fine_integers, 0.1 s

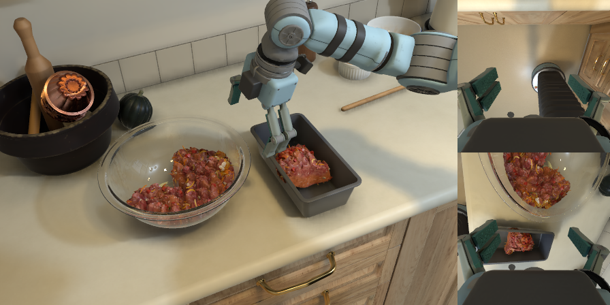R 385 -603 1081, 16 -25 -96, 18 -95 27, 120. L 552 211 1059, 0 0 -100, 0 -100 0, 120. Camera 642 3 1600, -24 -71 -66, -93 37 -6
38497,-60331,108127,28544,2876,1928,11994,55189,21119,105917,-31400,2,-24,11999

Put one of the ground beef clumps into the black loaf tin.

42702,-56620,106611,28057,3412,1615,12000,55198,21185,105869,-31413,3,-1,11999
